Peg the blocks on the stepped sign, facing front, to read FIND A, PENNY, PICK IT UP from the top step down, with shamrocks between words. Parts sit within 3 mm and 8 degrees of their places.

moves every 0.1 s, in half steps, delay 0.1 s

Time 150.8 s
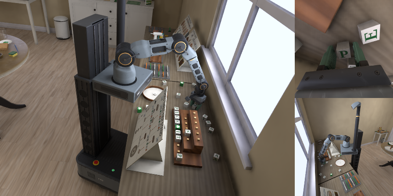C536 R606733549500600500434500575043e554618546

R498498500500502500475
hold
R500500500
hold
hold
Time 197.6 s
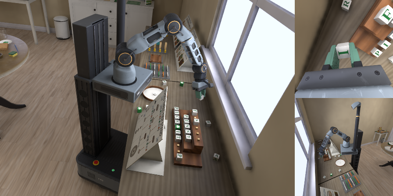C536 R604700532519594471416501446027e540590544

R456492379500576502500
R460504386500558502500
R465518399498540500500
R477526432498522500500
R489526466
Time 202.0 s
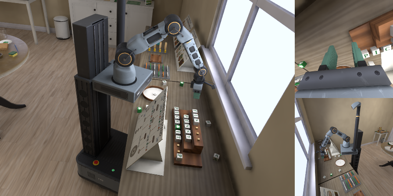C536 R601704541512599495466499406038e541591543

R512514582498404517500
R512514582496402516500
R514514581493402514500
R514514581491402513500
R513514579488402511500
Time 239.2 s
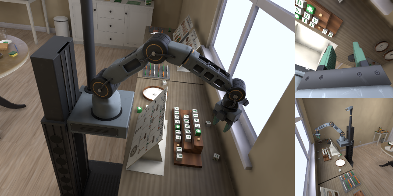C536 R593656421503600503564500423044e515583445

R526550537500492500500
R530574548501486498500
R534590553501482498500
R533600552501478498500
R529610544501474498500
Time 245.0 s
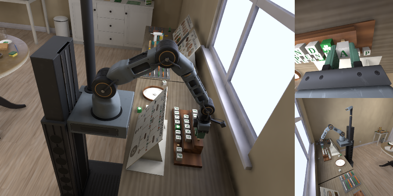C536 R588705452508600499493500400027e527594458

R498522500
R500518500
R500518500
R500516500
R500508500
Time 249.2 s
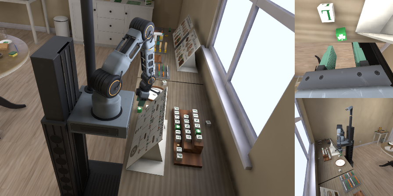C536 R507720529483598496517499401044e499589511

R500526498
hold
hold
hold
R499508504
R498518509500502500500
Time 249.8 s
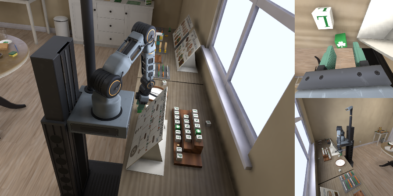C536 R507725529483598497517500401044e502595514

R498528507
R499534502500502500475
R500530500
R500520498
hold
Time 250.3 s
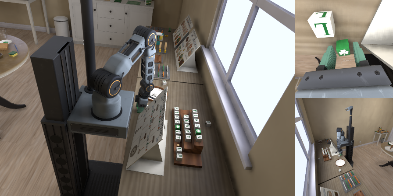C536 R507732530483598497516500401043e504601518

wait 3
R500500500
hold
hold
R500482500
R500460502
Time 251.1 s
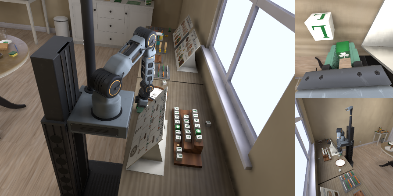C536 R507733530483598497516500401027e504602518

R500428500
R502398500
R506382492500502500500
R512378483500504500500
R525382467499504502500
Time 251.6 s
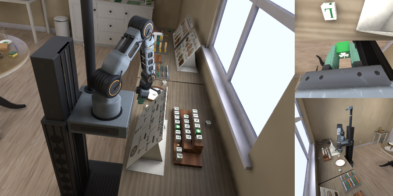C536 R507715530483599498515500401027e497584507

R537390450499504502500
R550404434498506500500
R556414425498506500500
R560420419498506500500
R562422417498506500500
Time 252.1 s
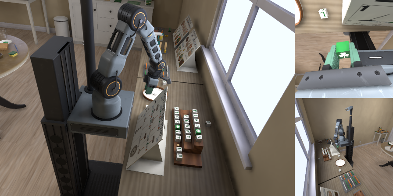C536 R518683515483598499510501401027e487567483

R564424416498506500500
R563430414500506500500
R566448410500506500500
R571470404498504500500
R575496401498504500500
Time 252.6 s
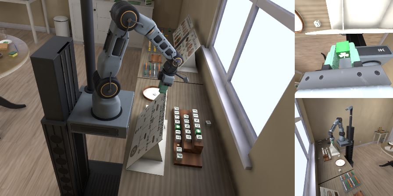C536 R535664492483598501504501400027e482563469

R576518399498506499500
R574532397498506499500
R574540399500506500500
R569554405500506500500
R561570415498506499500
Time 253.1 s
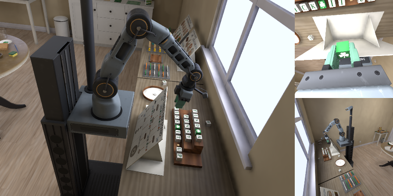C536 R555668464482598501499501400027e497568463

R543594440498506499500
R523616470500504498500
R507628494500504498500
R494628510500504498500
R489622515
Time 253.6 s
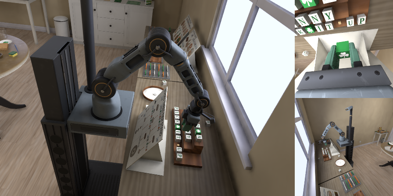C536 R565691451482598501494500400027e518583457

R489612515500502500500
R493582512
R496552507
R497524503
hold
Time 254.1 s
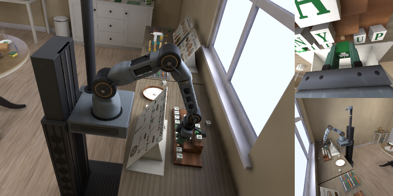C536 R563720454482598501492500400027e530598457

R500500500
hold
R500502500
R500516500
R500528500
R500530500
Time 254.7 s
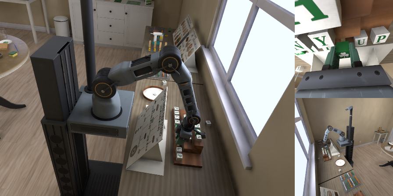C536 R563722455482598501492500400027e531600457

R500526500500498498500
R500520500
R500518500500500500500
R500510500
hold
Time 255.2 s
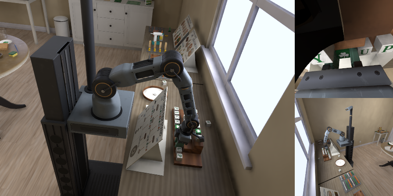C536 R563729455483598501493500400027e534605457

hold
R500502498500500500510
R500502498500500500505
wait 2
R500500500
hold
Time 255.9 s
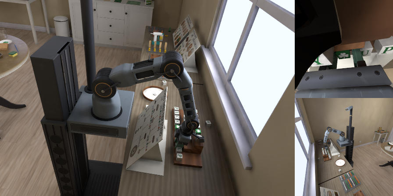C536 R563729454483598501493500400036e534605457

hold
hold
R500474500
R500448500500500500540
R506434499500500500540
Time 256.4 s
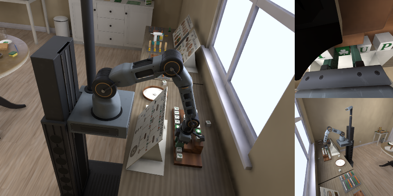C536 R563725454483599501493500400032e533604457

R510428500500500500540
R518408500500500500540
R520390499500500500540
R520382499500500502536
R520384499500500502500
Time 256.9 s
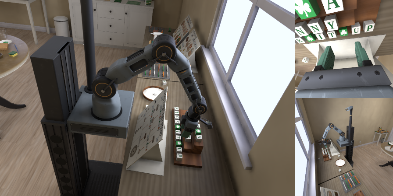C536 R567700454483599501493500400057e523588458

R520390499
R518400500
R514426499
R510454500
R506480499
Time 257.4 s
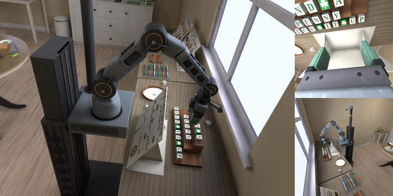C536 R571674454483599501493500400080e512577459

hold
R500500500
hold
hold
hold
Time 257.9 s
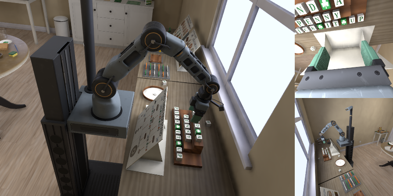C536 R571673454483598501493500400080e511577459

hold
hold
hold
hold
hold
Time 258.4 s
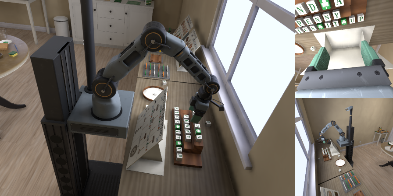C536 R571673454483598501493500400080e511577459

done
